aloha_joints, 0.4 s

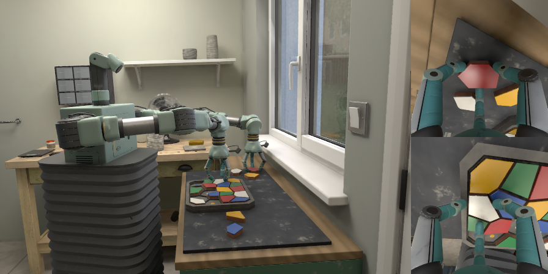R joints 95 -20 -103 60 -108 95 -31, 466 198 62, 0 0 -100, -16 -99 0, 55, tips 0 -36 146, 31 18 147, -31 18 146. L joints 87 44 -95 50 -117 99 -44, 605 456 33, 0 -1 -100, 94 -33 0, 58, tips 0 36 146, 32 -18 146, -32 -19 146. Torso joints 331. Base. Camera 677 -1081 456, -20 97 -16, 98 20 -4
[1.517, 0.774, -1.663, 0.872, -2.046, 1.731, -0.770, 0.41, 0.000, 0.036, 0.146, 0.032, -0.018, 0.146, -0.032, -0.019, 0.146, 1.654, -0.343, -1.802, 1.045, -1.877, 1.661, -0.549, 0.39, 0.000, -0.036, 0.146, 0.031, 0.018, 0.147, -0.031, 0.018, 0.146, 0.331, 0.000, 0.000, 0.000]

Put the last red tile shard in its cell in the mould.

[1.604, 0.817, -1.682, 1.060, -2.087, 1.817, -0.619, 0.30, 0.000, 0.026, 0.144, 0.018, -0.010, 0.143, -0.018, -0.011, 0.142, 1.683, -0.232, -1.795, 1.173, -1.875, 1.658, -0.516, 0.39, 0.000, -0.036, 0.146, 0.030, 0.018, 0.146, -0.030, 0.018, 0.146, 0.331, 0.000, 0.000, 0.000]
